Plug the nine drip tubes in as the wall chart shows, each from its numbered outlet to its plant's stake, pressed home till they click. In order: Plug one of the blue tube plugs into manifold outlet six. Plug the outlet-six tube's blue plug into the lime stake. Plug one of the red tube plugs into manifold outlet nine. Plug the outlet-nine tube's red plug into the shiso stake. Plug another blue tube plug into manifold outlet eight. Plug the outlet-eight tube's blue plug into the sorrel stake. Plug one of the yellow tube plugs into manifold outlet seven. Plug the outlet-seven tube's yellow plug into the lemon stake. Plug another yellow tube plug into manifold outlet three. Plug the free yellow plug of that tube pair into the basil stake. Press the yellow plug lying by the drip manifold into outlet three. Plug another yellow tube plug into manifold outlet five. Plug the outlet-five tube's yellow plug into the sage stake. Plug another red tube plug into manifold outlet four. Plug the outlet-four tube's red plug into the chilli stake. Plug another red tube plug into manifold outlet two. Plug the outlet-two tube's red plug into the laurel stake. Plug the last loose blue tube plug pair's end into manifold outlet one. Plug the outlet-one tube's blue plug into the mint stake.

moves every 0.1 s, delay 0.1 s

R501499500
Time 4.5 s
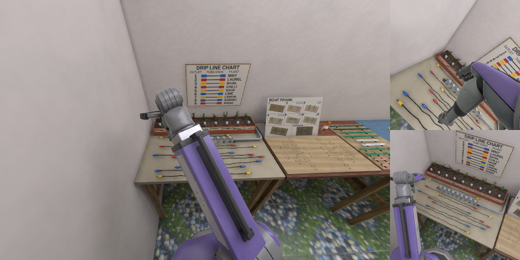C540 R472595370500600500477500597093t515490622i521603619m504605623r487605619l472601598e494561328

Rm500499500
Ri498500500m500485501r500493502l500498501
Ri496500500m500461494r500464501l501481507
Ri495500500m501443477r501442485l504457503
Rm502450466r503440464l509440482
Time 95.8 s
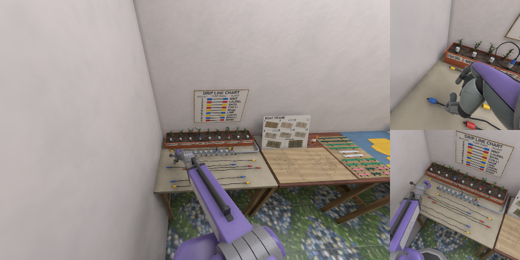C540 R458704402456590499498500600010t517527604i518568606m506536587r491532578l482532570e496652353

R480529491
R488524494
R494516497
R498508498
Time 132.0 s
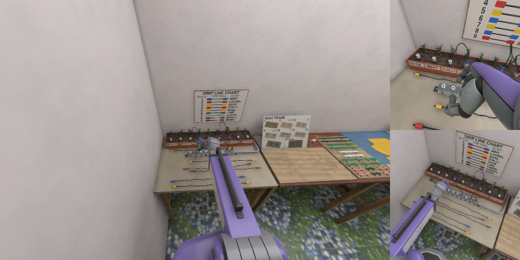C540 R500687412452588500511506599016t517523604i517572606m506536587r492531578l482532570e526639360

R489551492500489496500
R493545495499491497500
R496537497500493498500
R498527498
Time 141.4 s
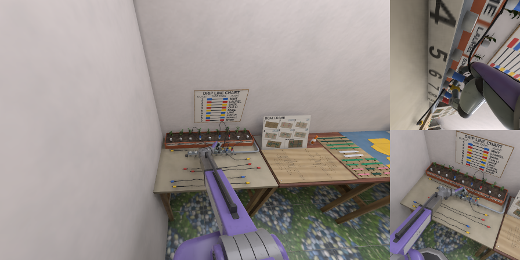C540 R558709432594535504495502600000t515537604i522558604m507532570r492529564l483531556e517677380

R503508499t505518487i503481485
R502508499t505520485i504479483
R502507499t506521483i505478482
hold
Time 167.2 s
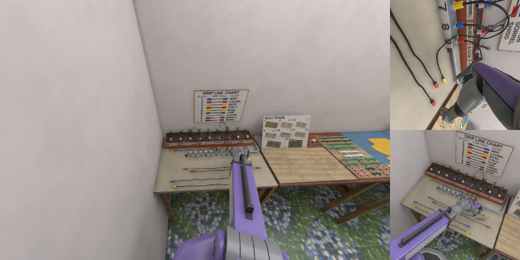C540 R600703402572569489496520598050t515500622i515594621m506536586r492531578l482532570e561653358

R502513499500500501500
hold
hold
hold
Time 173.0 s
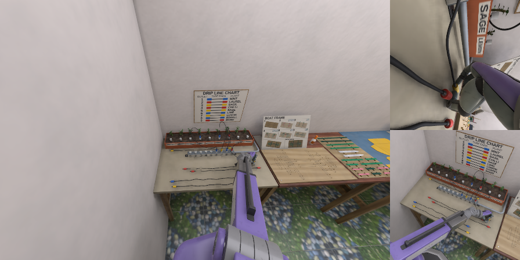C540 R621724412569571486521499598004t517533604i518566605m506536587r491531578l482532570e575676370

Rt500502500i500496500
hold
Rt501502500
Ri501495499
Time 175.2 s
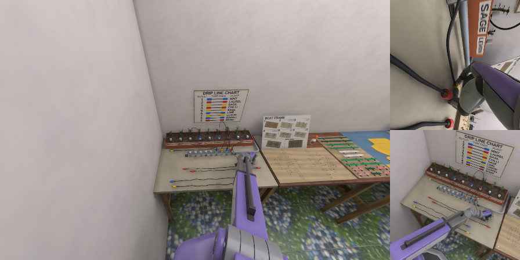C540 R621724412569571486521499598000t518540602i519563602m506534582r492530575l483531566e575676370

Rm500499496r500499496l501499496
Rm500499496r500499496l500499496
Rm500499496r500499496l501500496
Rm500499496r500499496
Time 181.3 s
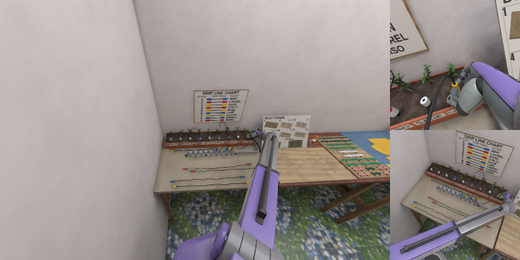C540 R616699464431567528545509589000t521539603i520562603m507532570r492529564l483531556e627660403

R498511500t501522483i502481488
Ri502481489
hold
hold
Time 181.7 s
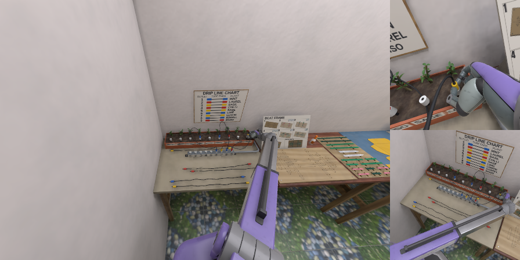C540 R616700464431567529545509589000t521539603i519562603m507532570r492529564l483531556e626661403

R498507500
R498505500
R498500500
R498498500t500512492i502490495
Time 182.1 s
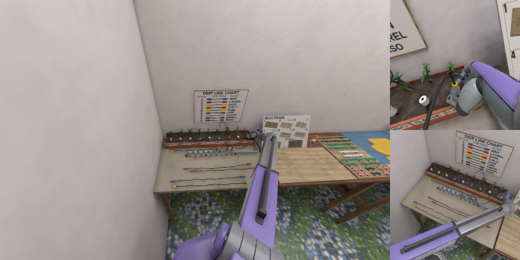C540 R616700464431567528545509589000t521539603i519562603m507532570r492529564l483531556e627661403

Rt501500500i500500499l501500500
R498499500t501499500i500501500l500500499
Rt501499500l500500501
Rt501499499i500501500l500500501
hold
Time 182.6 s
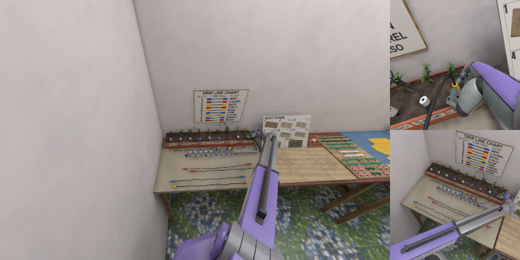C540 R616699463431567528545509589000t521537603i519564603m507532570r492529564l482531556e626661403

Rt500495501i499504500m500500501r500500501
Rt497489501i499508501m500501508r500501505l501500505
Rm500503510r500501506l500500509
Ri499503501m500504510r500500507l500500508
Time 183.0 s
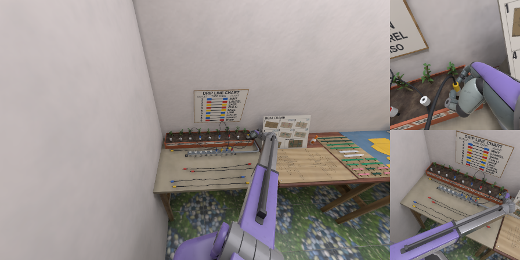C540 R616699463431567528545509589009t519528604i518571604m507533576r492529568l482531560e626661403

Rt499498500i500499501m500503509r500501508l500501508
Ri500498501r500502506
Rm499501503r499502504l500502505
Rm499501502
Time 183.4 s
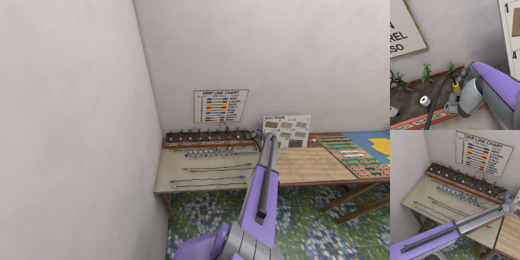C540 R616699463431567528545509589012t518526604i518570605m507536585r492531576l482531568e626661403

Rm500500502r500500501l500501502
hold
Rm500500501
R500497498
R501488493
R501477487500499499500t499498500i499502500
R495462482499497498500t499495501i499505500
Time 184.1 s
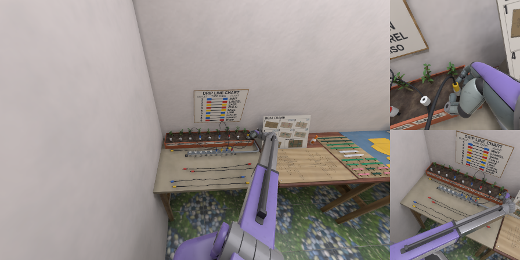C540 R616698463431567528545509589012t518526604i518570605m506536587r492531578l482532570e626659402

R488452481499496497500t499492503i499508500
R477448482498495497500t498490504i498510503
R467449485498495497500t498489507i498511508
R459454488498495497500t499488512i499511513
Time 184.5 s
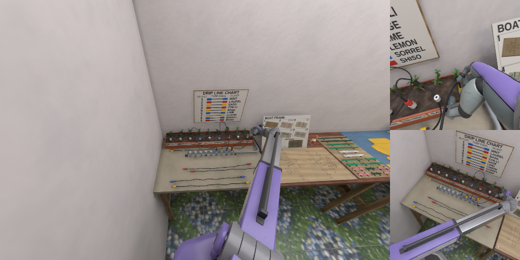C540 R612682456432569524542509591024t516518607i516578606m506536587r492531578l482532570e622644396

R454458490499494497500t500490512i500510512
R450462491499494497500t500491509i501508507
R446466492498494497500t502494504
R444472492498495497500t502496502i500502500
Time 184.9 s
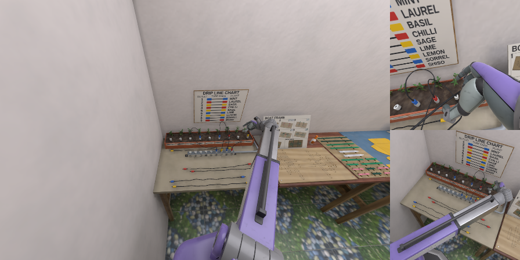C540 R595666452434573518536509593045t515504620i515593621m506536587r492531578l482532570e608628394

R442476492498494497500
R440481491498494497500t499499500
R439483492498494498500t498499500
R439487492499495498500
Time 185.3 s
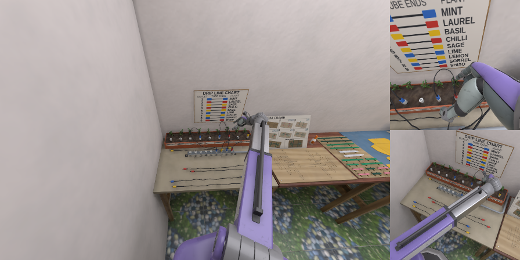C540 R573656449436576511529511595050t517501622i515595621m506536587r492531578l482532570e589618392

R439490492499495497500
R438494491498495497500
R437497491498494497500
R437499491498494497500
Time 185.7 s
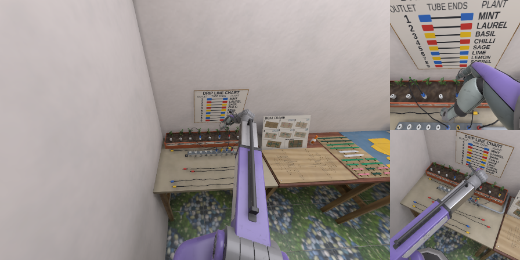C540 R549653446439579505524512596051t515500622i515595621m506536587r492531578l482532570e569614391

R438501491499494497500
R439505491499495497500
R439508491498495497500
R439512491498495497500
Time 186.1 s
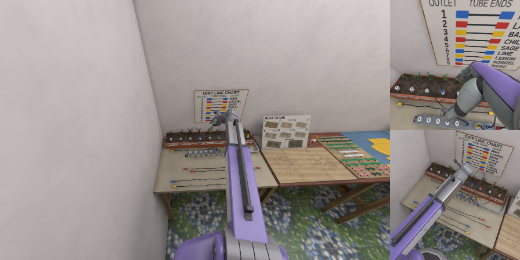C540 R525654442443582499517513598051t515500622i515595621m506536587r492531578l482532570e549613390

R440515491498494497500
R442519492498494497500
R443523492498495497500
R445527492499495497500
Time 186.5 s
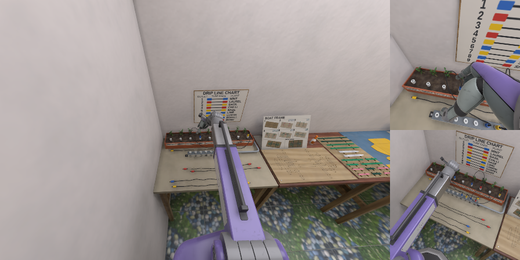C540 R502660439447584493511515598051t515500622i515595621m506536587r492531578l482532570e530616389

R448531492499495497500
R452536493499495498500
R454540493498495498500
R458543494498494497500
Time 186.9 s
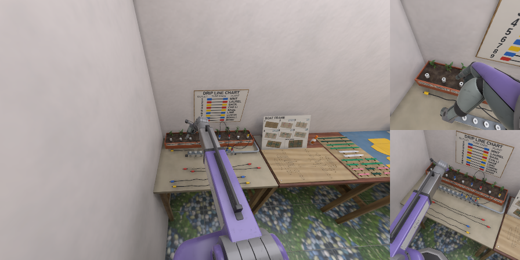C540 R481672436451586488505517598051t515500622i515595621m506536587r492531578l482532570e512626390

R460546494498494497500
R465548495499495497500
R469549495499495497500
R477544496499496497500
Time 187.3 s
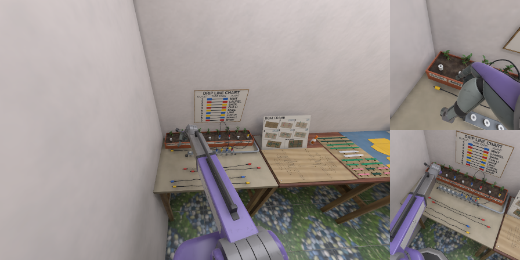C540 R466690434455588482498519598051t515500622i515595621m506536587r492531578l482532570e498640392

R482538496499497498500
R490530497
R494522497
R498512498
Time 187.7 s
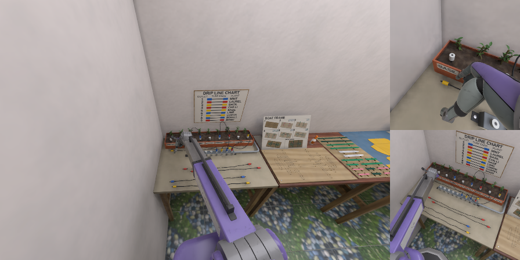C540 R458706433459589479494521598051t515500622i515595621m506536587r492531578l482532570e491652393

R500504499
hold
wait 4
R502498500
hold
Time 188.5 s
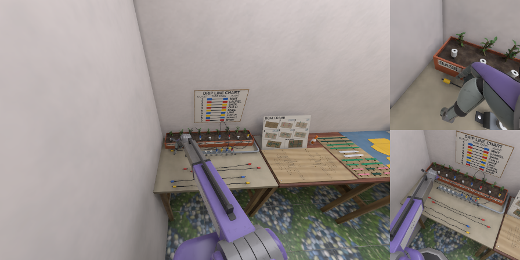C540 R457710433459589479495521598051t515500622i515595621m506536587r492531578l482532570e490655393

hold
R501499499
hold
R500500499
R497506500
R494513500
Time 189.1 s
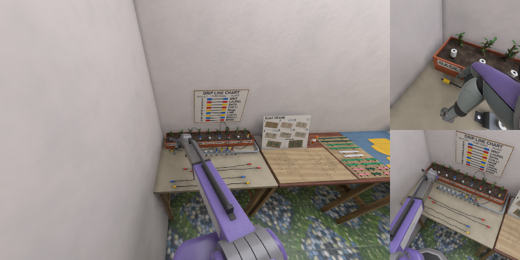C540 R457710433459589479495521598051t515500622i515595621m506536587r492531578l482532570e491655393

R494517500
R495516500
R497513500
R499511498
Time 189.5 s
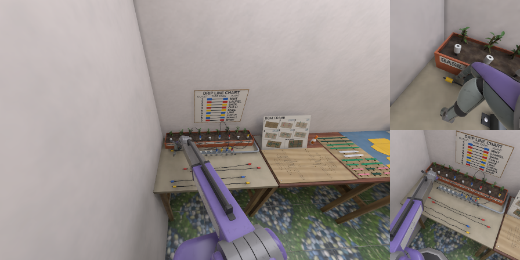C540 R455715433459589479494521598051t515500622i515595621m506536587r492531578l482532570e489660393

R501506494
R501501489
R502499486
R502499485
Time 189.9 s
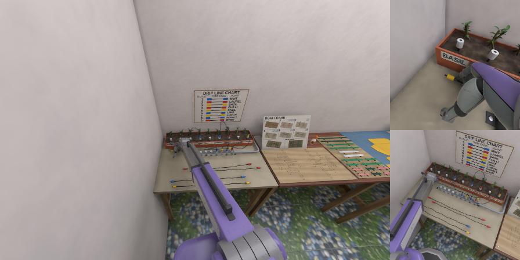C540 R455719431459589479495521598051t515500622i515595621m506536587r492531578l482532570e488663392

R502499486
R501499486
R501499485
R502498486
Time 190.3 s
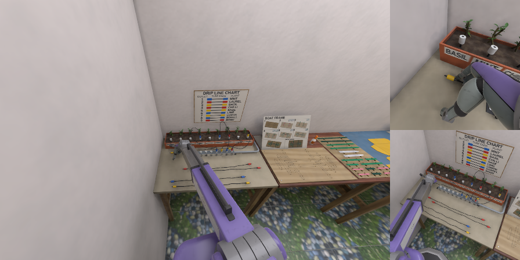C540 R455719426459589479495520598051t515500622i515595621m506536587r492531578l482532570e489663385

R502491490
R501486497t500501500i500498501
R499489504503500500500t500504500i500496501
R498496509507500500500t500515500i500486502m500499497r500499497l501499498
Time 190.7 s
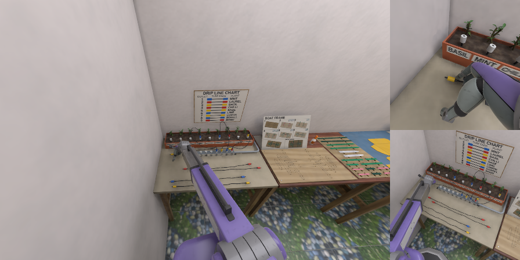C540 R455716422459589479495520598050t515500622i515594621m506536587r492531578l482532570e489661383

R498501511509500501500t500502500i500498500m500501500r499500500l500500501
R498502511509500501500t500500498i500499496m500500501
R498503510509500501500t500501492i500499490r500501501l500501502
R498502509509500501500t500507486i500493486
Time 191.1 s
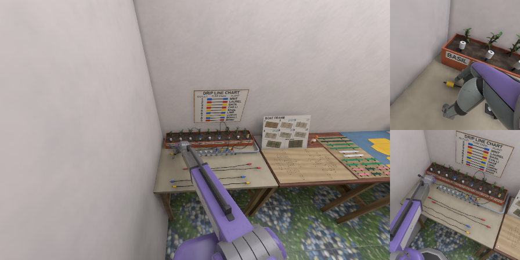C540 R454716427458590489494509599041t515506621i515588620m506536587r491531578l481532570e488663382

R498501508507500501500t501511487i501491487
R499501506505500500500t501510491i502490492
R500500503503500500500t501509494i502490496
R500500501t501509497i501491499
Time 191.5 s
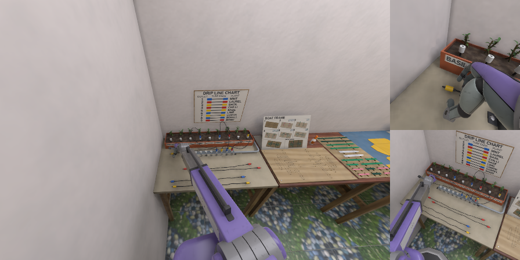C540 R453717430458591496494502600025t516517607i516578607m506536587r491532579l482532571e488665382

Rt500504498
Rt500504500i500496500
Rt500502500
Rt500501500i500498499
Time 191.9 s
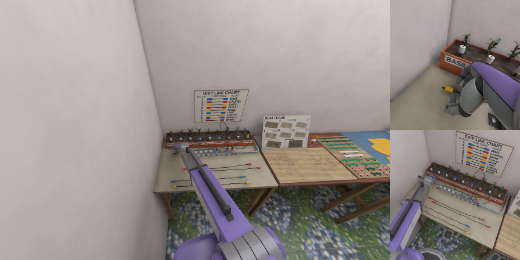C540 R453717431458591497494500600012t517525604i517568606m506536587r491532579l482532571e487665382

Rt500504498i501493497m500499497r500499497l501499498
R500502501500498500500t500501500i500500499m500501500r500500499l501500500
R496509503500494500500i500502501
R494514504500491501500
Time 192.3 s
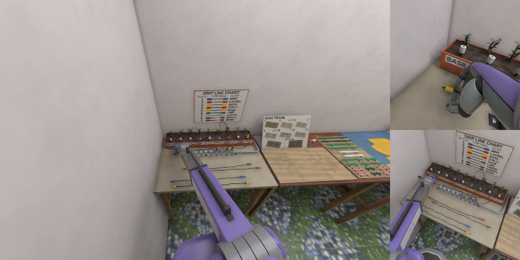C540 R453718431458591497493500600008t517528604i518566604m506536586r491531577l482532570e487666382

R494516504501491501500
R497513502501493501500l500500501
R498511501
R500508499
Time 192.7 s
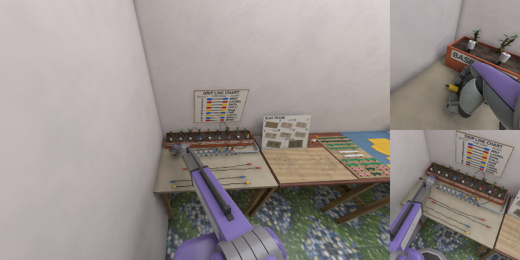C540 R450724432458591493482499598010t517527604i518568605m506537587r491532578l482532570e488671387

R500504499
hold
Rt500503500i500497500
Rt500505500i500496500
hold
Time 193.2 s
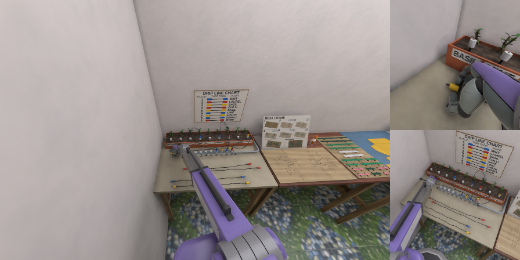C540 R450725433458590493482499598008t518528604i518567605m506537587r491532578l482532571e488673387

Ri500496500
Ri500496500
Rt499502501i500496500
Rt499502501i500496500
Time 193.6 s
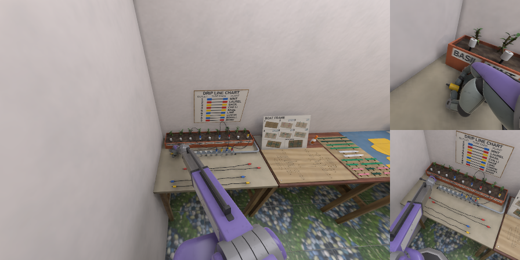C540 R450725433458590493482499598002t518532603i519562604m506537587r491532578l482532571e488673387

Rt499503501i500496500
Rt499501501i500500501
Rt500508497i501493496m500499498r500499498l501500499
Rt501516491i503485489m500498496r500499496l502499496
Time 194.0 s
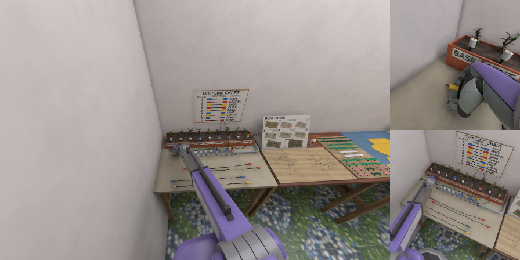C540 R450725433458590493482499598000t518534604i519559604m506537587r491532578l482532570e488673387

Rt502521487i505480484m500498496
Rm500498496r500499496l502499496
Rt502523486i504481486m500498496r500499496l502499496
Rm500499496r500499496l501499496
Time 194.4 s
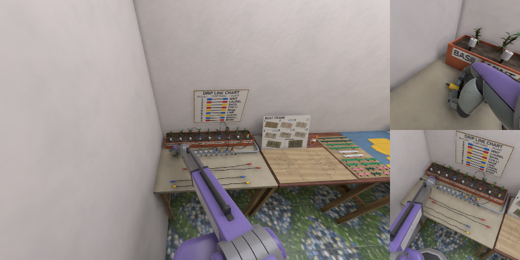C540 R450725433458590493482499598000t519535603i519557602m506534582r492531574l483531566e488673387

Rt502522485m500499496r500499496l501499496
Rm500499496r500499496l501500497
R500501500t502522484m500499496r500499496
R500498500m500499496r500499496l500501498
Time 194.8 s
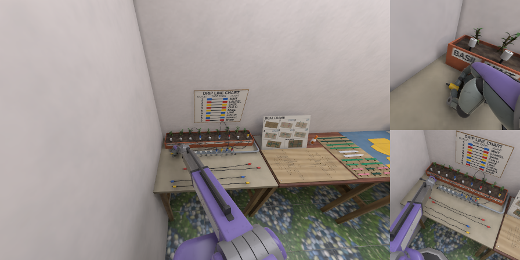C540 R450725433458590493482499598000t519536604i519557603m506533577r492529570l484530561e488673387

R500494500m500499496r500499496
R500489500500500500500m500499496r500500496l500501498
R501485499t501518487i504483489m500500496r500500496l500501498
R501481499t501514490i503487492m500500496r500500496l500500497
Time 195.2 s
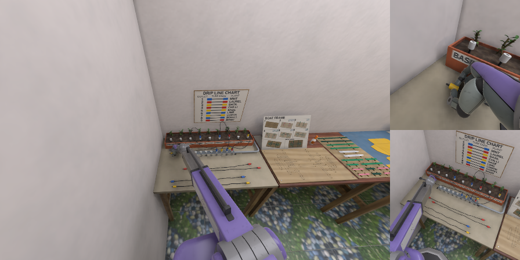C540 R450723432458591493482500598000t519536604i519558603m507532572r492529566l483531558e488671387

R501477499t500510493i502491495r500500496l500500498
R501470499r500500498l501500500
R501464498i502490494
R501454498
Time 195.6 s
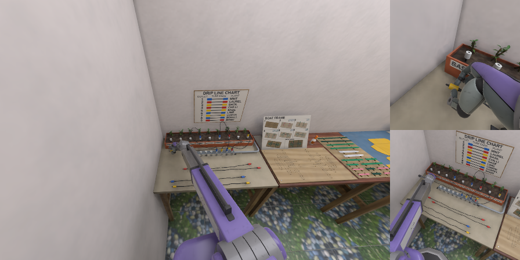C540 R450713432458591493482500598000t518536604i520559604m507532569r492528563l483531555e488664386

R502447498
R502441498
R502440497t501512491i503487492m500501501l500500502
R502438497t501515490i503485491
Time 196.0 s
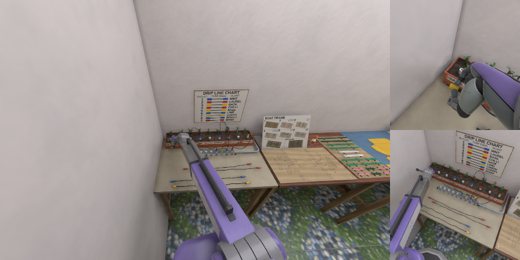C540 R450693432458591493482500598000t518536604i519559604m507532569r492528563l483531555e488648385

R502438497t502517488i504484489
R502439497t502519486i504482487
R501439497t503521484i505480485
R501439497t503522483
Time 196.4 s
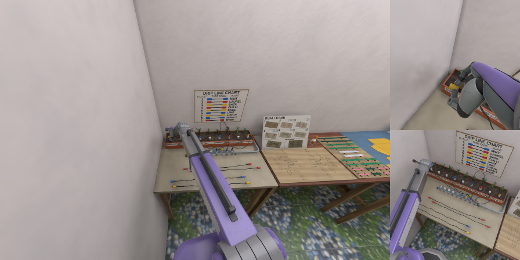C540 R451669431458591493482499598000t518536604i519558604m507533570r492528563l483531556e489628384

R501440498
R502439498
R502440498
R502439497
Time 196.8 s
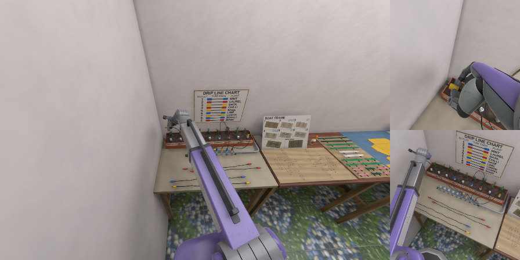C540 R451646430458591493482499598000t518537604i519558604m507533570r492528563l483531556e489608383

R502439496
R502438495
R501439493
R501441489
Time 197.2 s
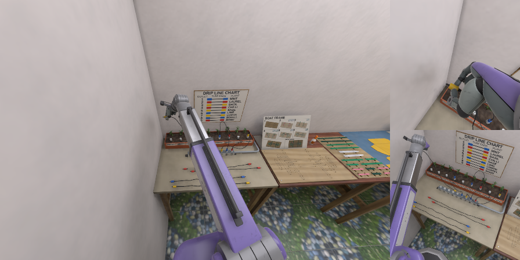C540 R451623428458591493482499598000t518537604i519558604m507533570r492528563l483531556e489588383

R502442484
R503446474
R503453464
R503465453
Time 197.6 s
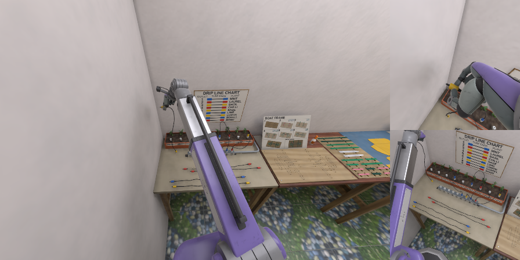C540 R451601421458591493482499598000t518537604i519558604m507533570r492528563l483531556e489570378

R504477446
R504486441
R505493441
R504497445
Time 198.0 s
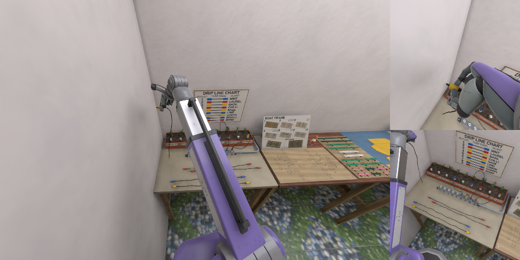C540 R452593401458591493482499598000t518537604i519558604m507533570r492528563l483531556e491562360

R504500453t502522482
R503501462
R502502470
R502501478
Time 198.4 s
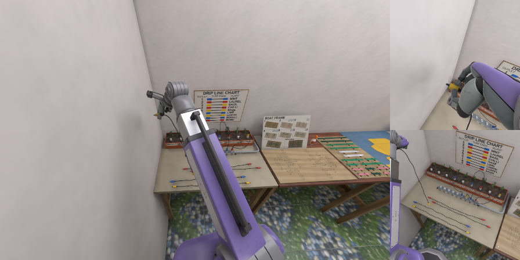C540 R453593384458590493482499598000t518537604i519558604m507533570r492528563l483531556e493563343

R502501484t502518485i504484490m500500499l501500500
R502500491t501514488i502488493m500499499r500500498l501500499
Rt501510491i502491495
Rr499500499
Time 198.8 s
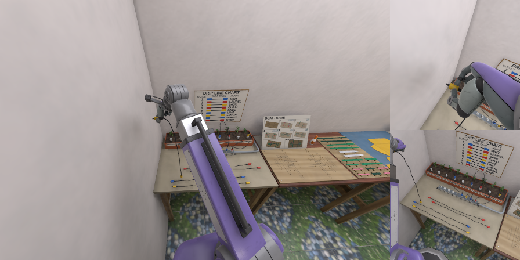C540 R453593378458591493481499598000t519537604i521559605m507532569r493528563l483531556e493564337

Rl501500501
hold
hold
hold
